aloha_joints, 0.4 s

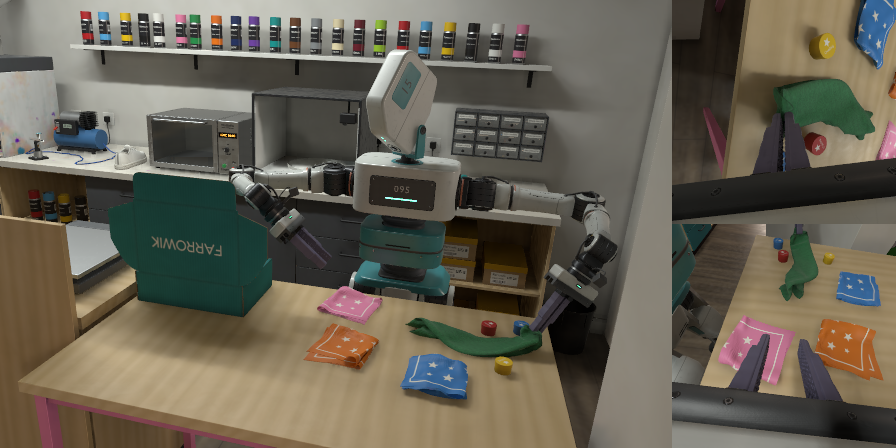R joints 83 74 -78 112 -48 67 -60, 398 -171 164, -1 76 -65, 100 1 -1, 41. L joints 105 93 -110 99 -63 71 23, 407 418 61, 21 -48 -85, 33 -78 52, 4. Torso joints 329. Base. Camera 1768 224 747, -92 -24 -32, -27 96 4
[1.835, 1.626, -1.921, 1.722, -1.094, 1.239, 0.395, 0.03, 1.441, 1.296, -1.363, 1.954, -0.840, 1.165, -1.047, 0.32, 0.329, 0.000, 0.000, 0.000]

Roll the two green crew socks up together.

[1.793, 1.652, -1.948, 1.687, -1.079, 1.192, 0.337, 0.00, 1.441, 1.296, -1.363, 1.955, -0.840, 1.165, -1.047, 0.32, 0.329, 0.000, 0.000, 0.000]
